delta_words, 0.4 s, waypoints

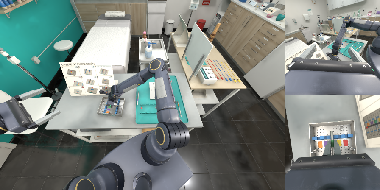R -281 739 417, -48 88 4, 8 -1 100, 9. L -379 351 211, 68 16 71, 66 27 -70, 110. Base. Head -32 55. Camera 787, 0 82 57, 100 0 0

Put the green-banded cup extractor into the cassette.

R down 14 cw 1 tipleft 1 close 9 L right 1 tipaway 0 B500500501
